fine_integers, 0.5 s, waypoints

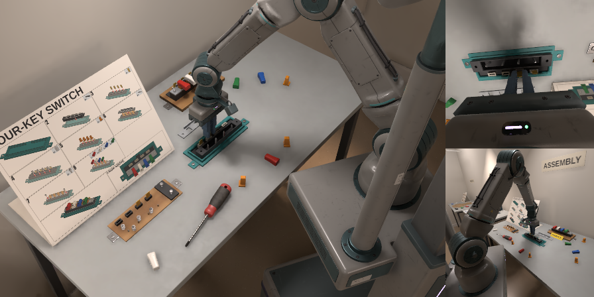R 406 355 47, 0 0 -100, -50 87 0, 11. Base. Camera -538 646 1076, 63 -22 -75, -33 -95 1
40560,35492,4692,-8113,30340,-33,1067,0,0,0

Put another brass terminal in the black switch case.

40622,35469,3760,-8117,30346,-7,0,5,0,0
